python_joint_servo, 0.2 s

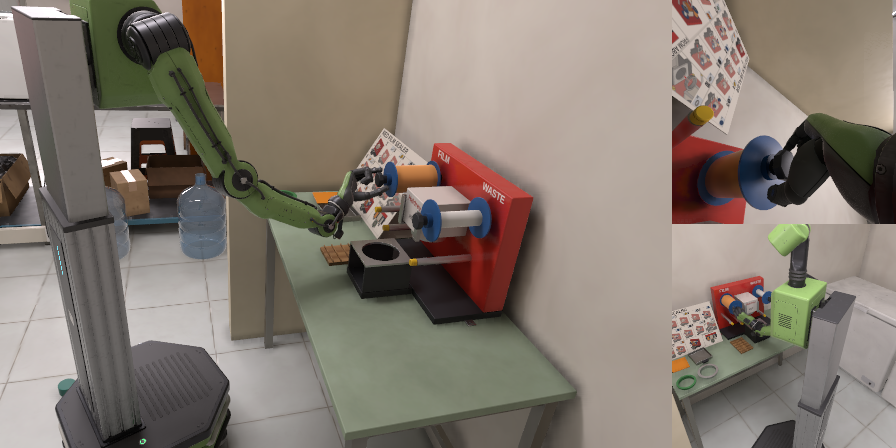R joints 17 16 44 62 -59, 624 -337 266, 79 -52 32, 34 81 47, 34, tips 15 14 124, 15 80 125, 6 44 74, -10 40 66. Torso joints 822. Base. Camera -342 -1272 775, 59 68 -44, 78 -62 8
arm.servo_j([0.301, 0.279, 0.767, 1.084, -1.037])
arm.gripper.move(0.034)
arm.move_thumb(0.015, 0.014, 0.124)
arm.move_index(0.015, 0.080, 0.125)
arm.move_middle(0.006, 0.044, 0.074)
arm.move_ring(-0.010, 0.040, 0.066)
torso.move(0.822)
base.move(0.000, 0.000, 0.000)

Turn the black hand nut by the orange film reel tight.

arm.servo_j([0.306, 0.276, 0.756, 1.094, -1.052])
arm.move_thumb(0.015, 0.013, 0.124)
arm.move_index(0.015, 0.081, 0.125)
arm.move_ring(-0.010, 0.040, 0.065)
